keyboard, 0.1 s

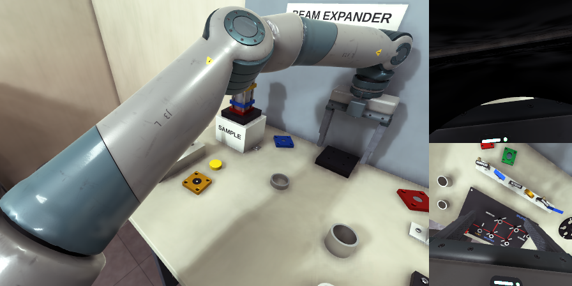R 464 156 52, 0 100 0, 92 0 -39, 128. L 353 345 464, 3 100 2, 72 -1 -70, 102. Base. Head 23 35. Camera 395, 0 57 82, 100 0 0

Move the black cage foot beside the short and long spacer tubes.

L> f8
